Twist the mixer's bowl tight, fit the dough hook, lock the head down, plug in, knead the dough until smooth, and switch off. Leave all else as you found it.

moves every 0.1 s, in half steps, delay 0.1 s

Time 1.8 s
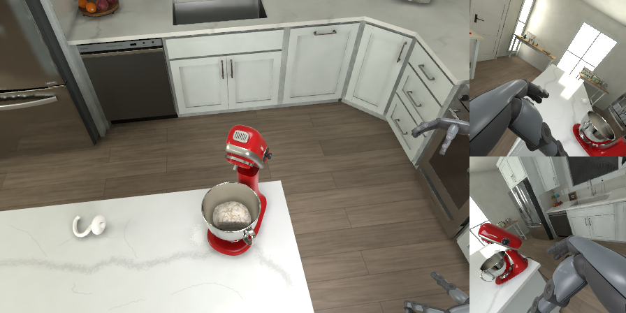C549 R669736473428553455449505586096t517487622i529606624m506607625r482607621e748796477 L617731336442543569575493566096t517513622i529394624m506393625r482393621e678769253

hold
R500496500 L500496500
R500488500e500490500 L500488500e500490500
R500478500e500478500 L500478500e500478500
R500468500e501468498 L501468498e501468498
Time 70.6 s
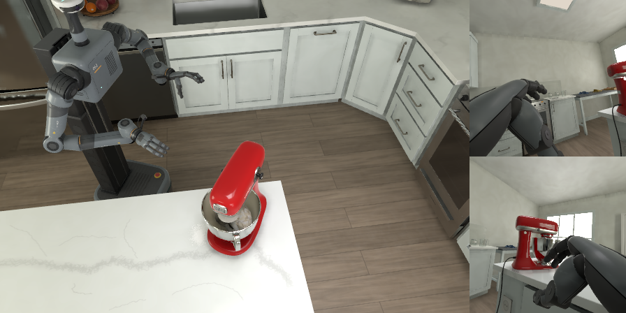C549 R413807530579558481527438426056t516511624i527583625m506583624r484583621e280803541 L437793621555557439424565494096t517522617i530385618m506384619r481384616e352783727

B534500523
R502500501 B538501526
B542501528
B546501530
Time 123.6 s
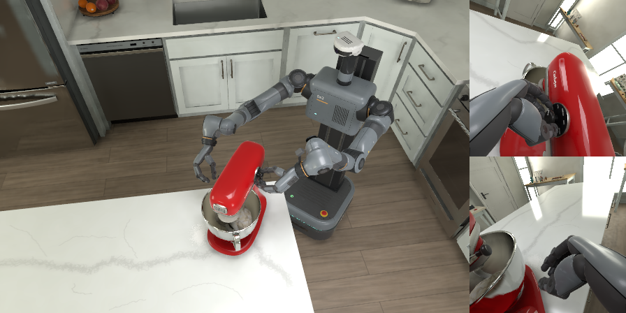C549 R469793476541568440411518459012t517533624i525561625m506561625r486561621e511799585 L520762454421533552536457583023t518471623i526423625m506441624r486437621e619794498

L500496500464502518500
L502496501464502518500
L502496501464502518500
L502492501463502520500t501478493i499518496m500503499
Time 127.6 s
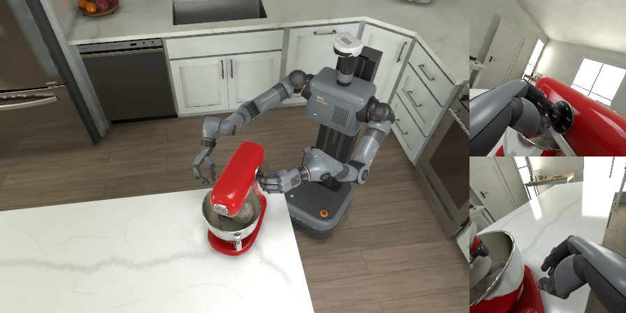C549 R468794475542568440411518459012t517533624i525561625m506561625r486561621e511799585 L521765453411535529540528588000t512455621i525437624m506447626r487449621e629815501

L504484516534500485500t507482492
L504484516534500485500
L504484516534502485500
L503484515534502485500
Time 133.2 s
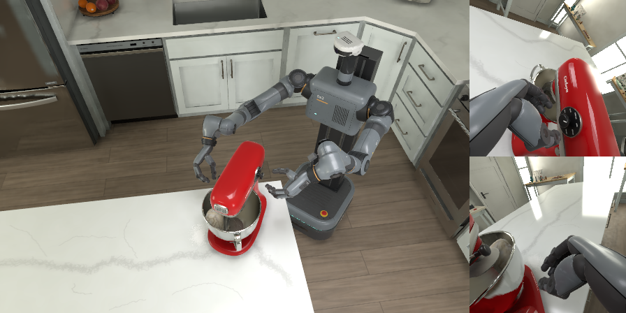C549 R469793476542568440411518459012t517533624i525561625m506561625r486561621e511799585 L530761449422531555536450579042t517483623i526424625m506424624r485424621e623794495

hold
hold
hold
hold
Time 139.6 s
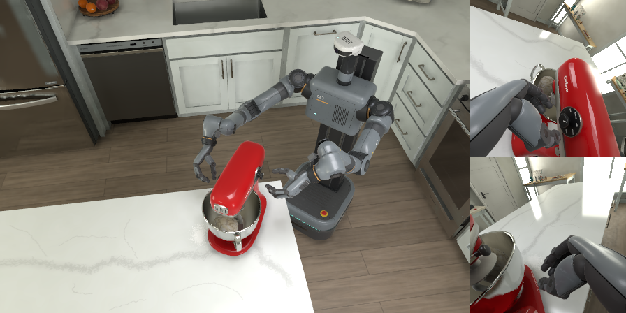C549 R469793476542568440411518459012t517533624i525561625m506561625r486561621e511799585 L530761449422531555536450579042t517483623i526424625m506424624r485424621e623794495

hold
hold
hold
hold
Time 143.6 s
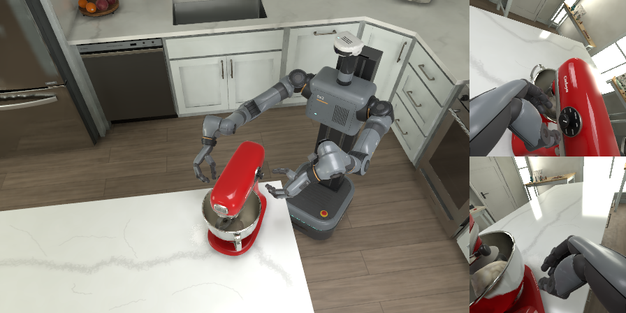C549 R469793476542568440411518459012t517533624i525561625m506561625r486561621e511799585 L530761449422531555536450579042t517483623i526424625m506424624r485424621e623794495

hold
hold
hold
hold
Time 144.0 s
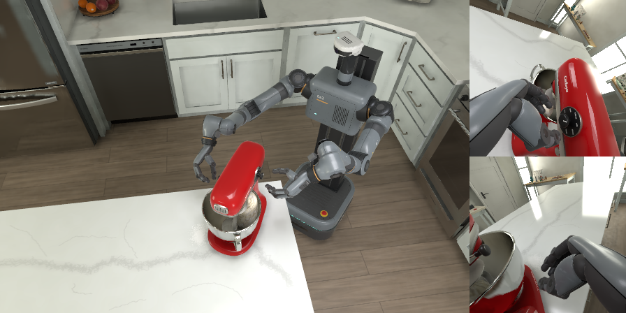C549 R469793476542568440411518459012t517533624i525561625m506561625r486561621e511799585 L530761449422531555536450579042t517483623i526424625m506424624r485424621e623794495

hold
hold
hold
hold
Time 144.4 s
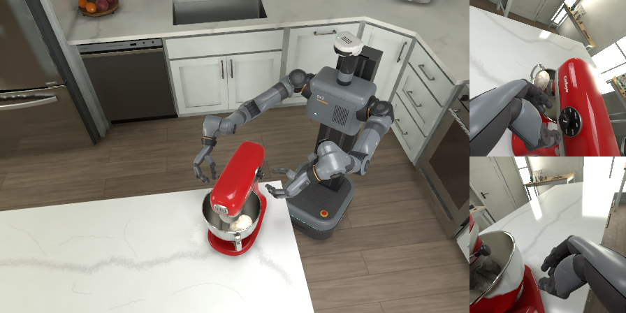C549 R469793476542568440411518459012t517533624i525561625m506561625r486561621e511799585 L530761449422531555536450579042t517483623i526424625m506424624r485424621e623794495

hold
hold
hold
hold
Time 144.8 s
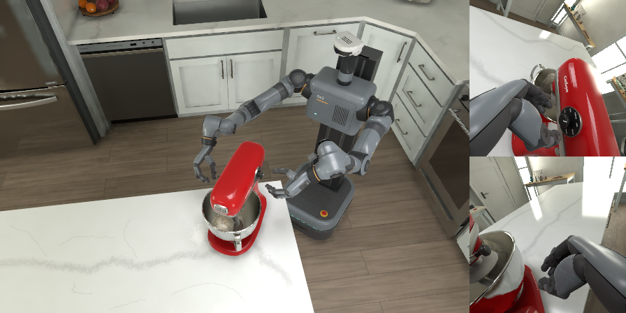C549 R469793476542568440411518459012t517533624i525561625m506561625r486561621e511799585 L530761449422531555536450579042t517483623i526424625m506424624r485424621e623794495

hold
hold
hold
hold
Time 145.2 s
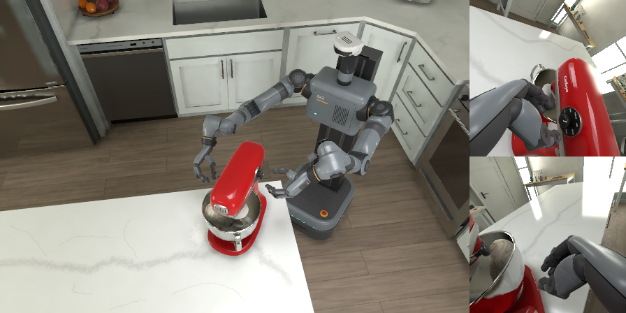C549 R469793476542568440411518459012t517533624i525561625m506561625r486561621e511799585 L530761449422531555536450579042t517483623i526424625m506424624r485424621e623794495

hold
hold
hold
hold
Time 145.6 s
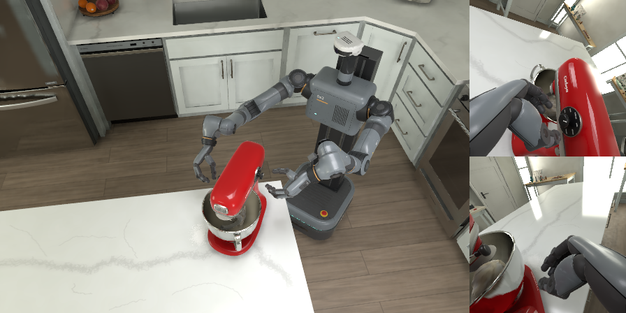C549 R469793476542568440411518459012t517533624i525561625m506561625r486561621e511799585 L530761449422531555536450579042t517483623i526424625m506424624r485424621e623794495

hold
hold
hold
hold
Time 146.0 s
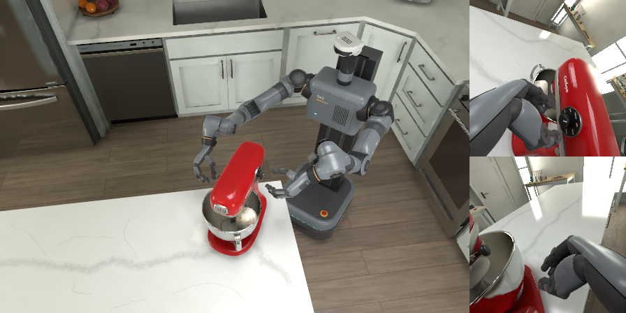C549 R469793476542568440411518459012t517533624i525561625m506561625r486561621e511799585 L530761449422531555536450579042t517483623i526424625m506424624r485424621e623794495

hold
hold
hold
hold
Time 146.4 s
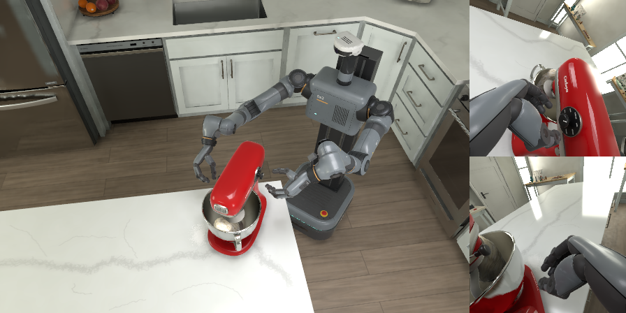C549 R469793476542568440411518459012t517533624i525561625m506561625r486561621e511799585 L530761449422531555536450579042t517483623i526424625m506424624r485424621e623794495

hold
hold
hold
hold
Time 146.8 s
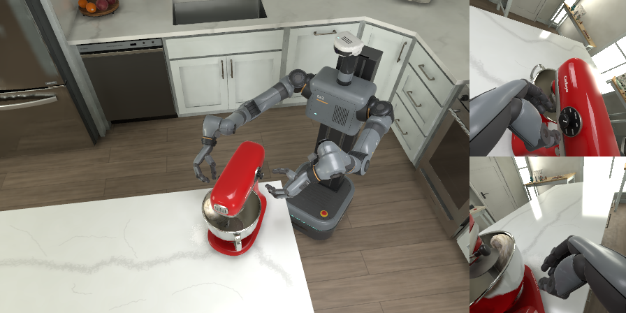C549 R469793476542568440411518459012t517533624i525561625m506561625r486561621e511799585 L530761449422531555536450579042t517483623i526424625m506424624r485424621e623794495

hold
hold
hold
hold
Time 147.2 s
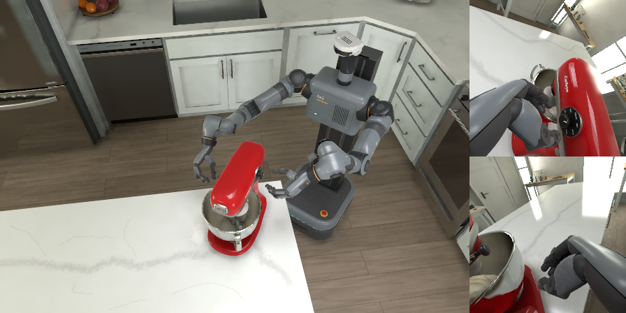C549 R469793476542568440411518459012t517533624i525561625m506561625r486561621e511799585 L530761449422531555536450579042t517483623i526424625m506424624r485424621e623794495

hold
hold
hold
hold
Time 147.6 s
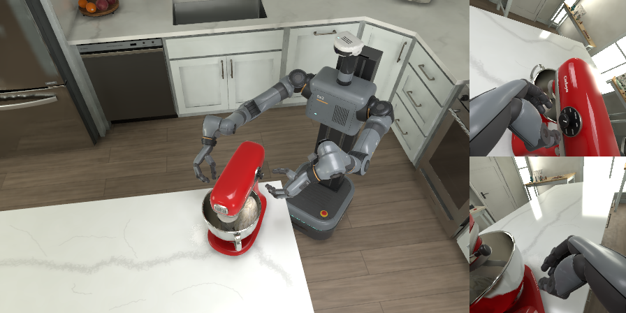C549 R469793476542568440411518459012t517533624i525561625m506561625r486561621e511799585 L530761449422531555536450579042t517483623i526424625m506424624r485424621e623794495

hold
hold
hold
hold
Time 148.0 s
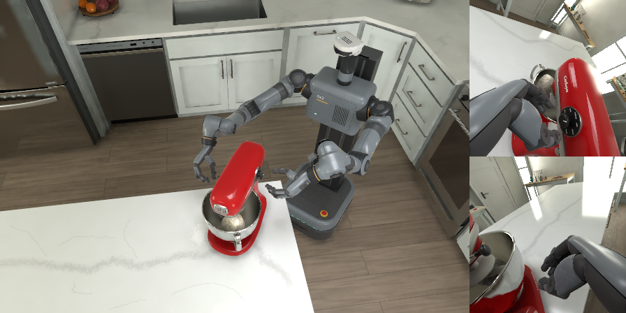C549 R469793476542568440411518459012t517533624i525561625m506561625r486561621e511799585 L530761449422531555536450579042t517483623i526424625m506424624r485424621e623794495

hold
hold
hold
hold
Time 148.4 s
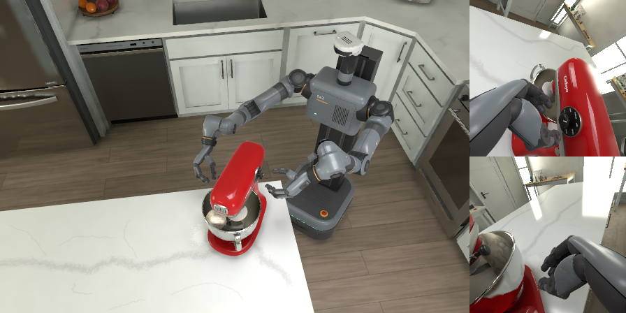C549 R469793476542568440411518459012t517533624i525561625m506561625r486561621e511799585 L530761449422531555536450579042t517483623i526424625m506424624r485424621e623794495

hold
hold
hold
hold
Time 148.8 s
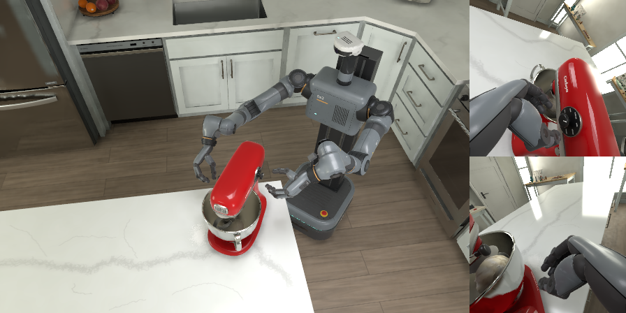C549 R469793476542568440411518459012t517533624i525561625m506561625r486561621e511799585 L530761449422531555536450579042t517483623i526424625m506424624r485424621e623794495

hold
hold
hold
hold
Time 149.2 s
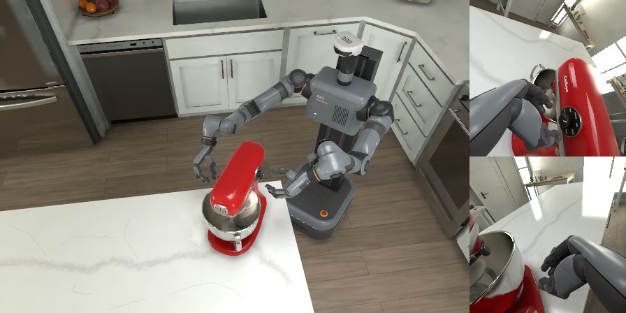C549 R469793476542568440411518459012t517533624i525561625m506561625r486561621e511799585 L530761449422531555536450579042t517483623i526424625m506424624r485424621e623794495

hold
hold
hold
hold
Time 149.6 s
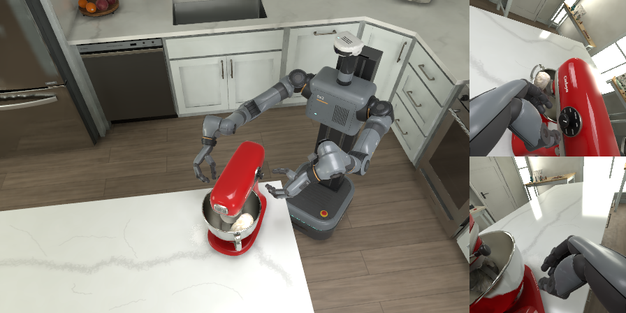C549 R469793476542568440411518459012t517533624i525561625m506561625r486561621e511799585 L530761449422531555536450579042t517483623i526424625m506424624r485424621e623794495

hold
hold
hold
hold
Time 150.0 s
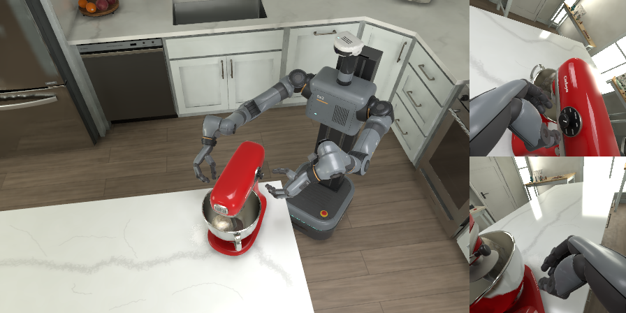C549 R469793476542568440411518459012t517533624i525561625m506561625r486561621e511799585 L530761449422531555536450579042t517483623i526424625m506424624r485424621e623794495

hold
hold
hold
hold
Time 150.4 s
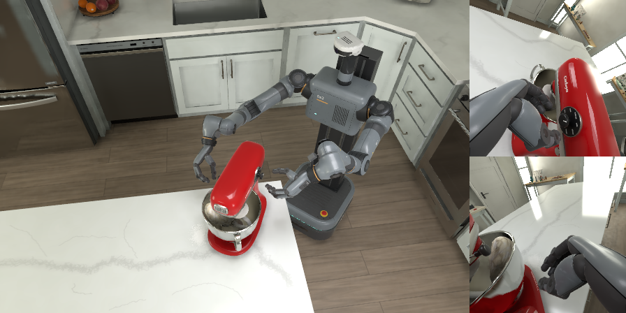C549 R469793476542568440411518459012t517533624i525561625m506561625r486561621e511799585 L530761449422531555536450579042t517483623i526424625m506424624r485424621e623794495

hold
hold
hold
hold
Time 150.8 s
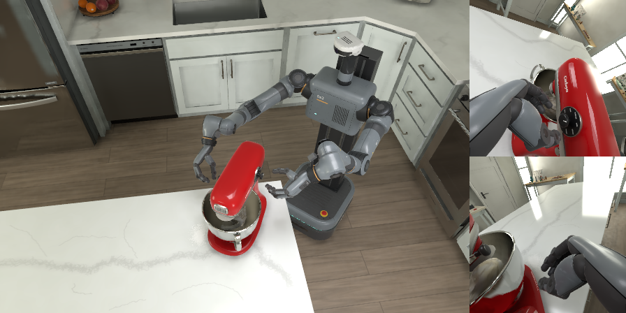C549 R469793476542568440411518459012t517533624i525561625m506561625r486561621e511799585 L530761449422531555536450579042t517483623i526424625m506424624r485424621e623794495

hold
hold
hold
hold
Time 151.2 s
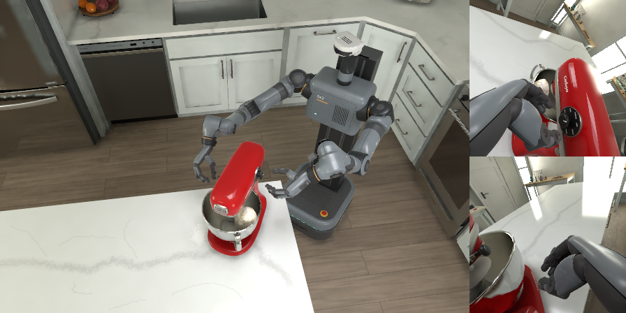C549 R469793476542568440411518459012t517533624i525561625m506561625r486561621e511799585 L530761449422531555536450579042t517483623i526424625m506424624r485424621e623794495

hold
hold
hold
hold
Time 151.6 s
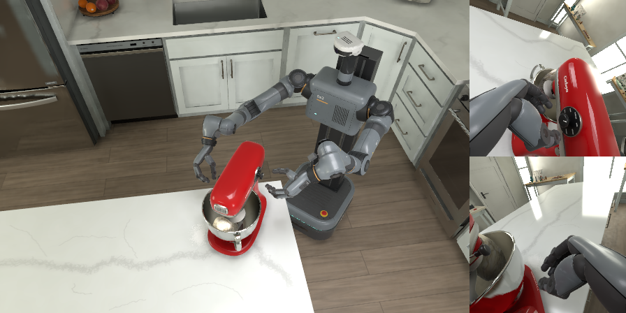C549 R469793476542568440411518459012t517533624i525561625m506561625r486561621e511799585 L530761449422531555536450579042t517483623i526424625m506424624r485424621e623794495

hold
hold
hold
hold
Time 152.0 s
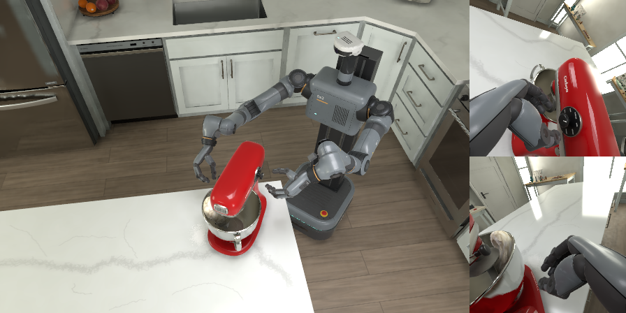C549 R469793476542568440411518459012t517533624i525561625m506561625r486561621e511799585 L530761449422531555536450579042t517483623i526424625m506424624r485424621e623794495

hold
hold
hold
hold
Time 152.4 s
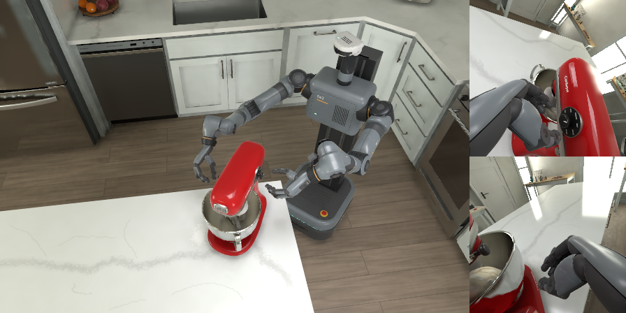C549 R469793476542568440411518459012t517533624i525561625m506561625r486561621e511799585 L530761449422531555536450579042t517483623i526424625m506424624r485424621e623794495

hold
hold
hold
hold
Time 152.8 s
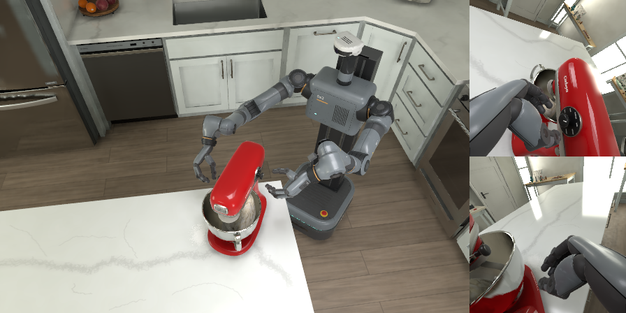C549 R469793476542568440411518459012t517533624i525561625m506561625r486561621e511799585 L530761449422531555536450579042t517483623i526424625m506424624r485424621e623794495

hold
hold
hold
hold
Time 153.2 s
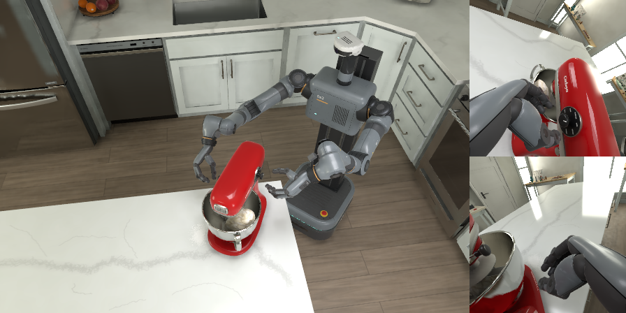C549 R469793476542568440411518459012t517533624i525561625m506561625r486561621e511799585 L530761449422531555536450579042t517483623i526424625m506424624r485424621e623794495

hold
hold
hold
hold
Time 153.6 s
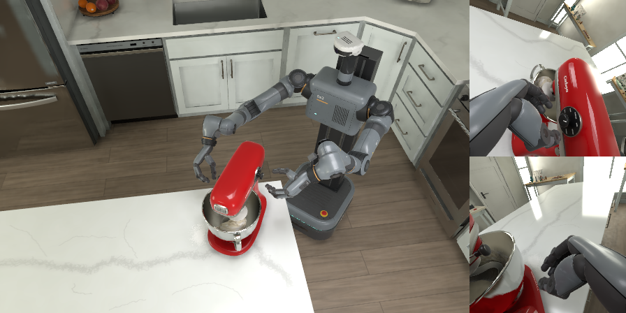C549 R469793476542568440411518459012t517533624i525561625m506561625r486561621e511799585 L530761449422531555536450579042t517483623i526424625m506424624r485424621e623794495

hold
hold
hold
hold
